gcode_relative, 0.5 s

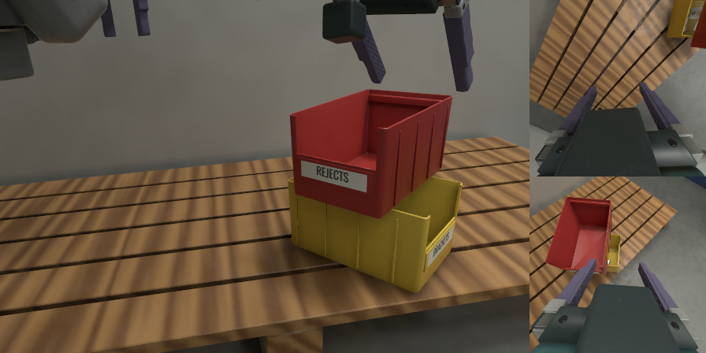R 358 -323 439, 68 -5 -73, -10 -99 -3, 80. L 355 149 497, 0 0 -100, 0 -100 0, 80. Camera -76 -444 501, 74 56 -37, 58 -81 -5

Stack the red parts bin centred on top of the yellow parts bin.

T1 G91 G1 X-1.4 Y-0.8 Z0.1
T2 G91 G1 X0.0 Y-0.1 Z0.0
